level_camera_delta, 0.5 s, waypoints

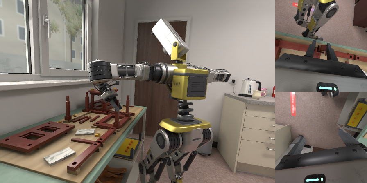R 458 112 1208, 0 100 0, -98 0 -21, 110. L -102 210 769, 63 76 -15, -24 0 -97, 34. Base. Camera 357, 1 13 99, 100 -5 0

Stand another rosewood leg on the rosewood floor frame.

R500500500 L496427502501500502500 B500500500
